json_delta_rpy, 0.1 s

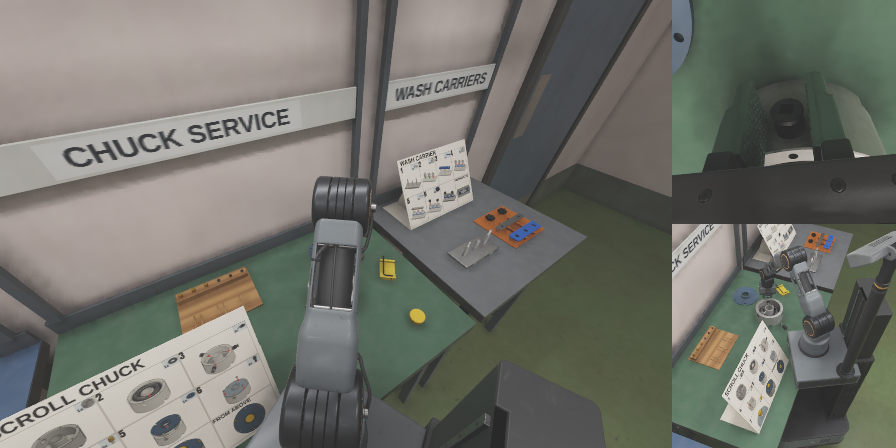R 247 -429 59, -1 0 -100, -100 -1 1, 30. Base. Head -59 41. Camera -17 94 765, 39 -65 -65, -86 -51 0

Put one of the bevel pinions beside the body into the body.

{"arm": {"position": {"x": 0.8, "y": -5.2, "z": 0.6}}}
